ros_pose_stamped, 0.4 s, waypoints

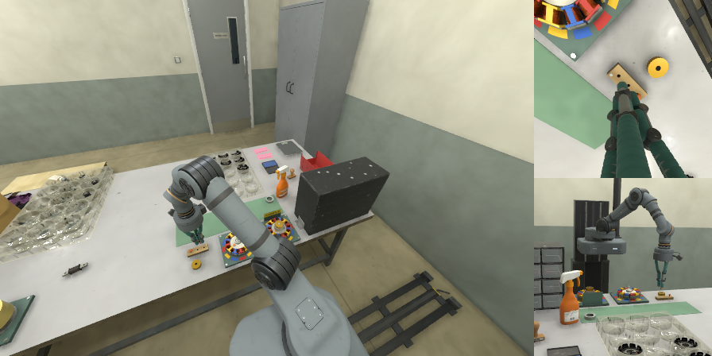R 545 263 82, 0 0 -100, -100 0 0, 11. Base. Camera 19 139 821, 71 -28 -64, -37 -93 0
pose: {position: {x: 0.5446, y: 0.2630, z: 0.0822}, orientation: {x: -0.708, y: 0.706, z: -0.002, w: 0.001}}
gripper: {position: 0.0106}
base: {forward: 0.0000, left: 0.0000, turn_left: 0.000}

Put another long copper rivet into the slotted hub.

pose: {position: {x: 0.5307, y: 0.1458, z: 0.0882}, orientation: {x: -0.708, y: 0.706, z: 0.000, w: -0.001}}
gripper: {position: 0.0000}
base: {forward: 0.0000, left: -0.0001, turn_left: 0.000}
